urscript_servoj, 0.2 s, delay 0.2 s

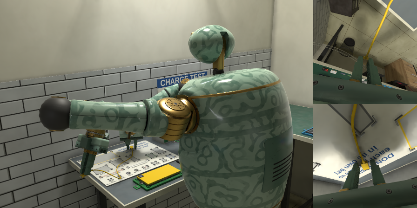R joints 99 -7 -117 60 -132 87 -96, 615 -6 21, 38 -27 -88, 57 82 0, 26. L joints 125 65 -125 128 -141 126 -59, 372 381 119, -13 45 -88, -97 -26 1, 11. Torso joints 259. Base. Camera -502 831 604, 72 -65 -26, -68 -73 -3
servoj([1.7355, -0.1188, -2.0391, 1.0488, -2.3009, 1.5249, -1.6737]) # right
rq_move(195) # right
servoj([2.1780, 1.1283, -2.1785, 2.2395, -2.4634, 2.1957, -1.0221]) # left
rq_move(230) # left
set_torso([0.259])
set_base([0.000, 0.000, 0.0000])

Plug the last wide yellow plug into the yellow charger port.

servoj([1.7311, -0.1227, -2.0399, 1.0388, -2.3000, 1.5222, -1.6769]) # right
rq_move(255) # right
servoj([2.1773, 1.1272, -2.1781, 2.2378, -2.4627, 2.1952, -1.0226]) # left
rq_move(254) # left
set_base([0.000, 0.000, 0.0004])
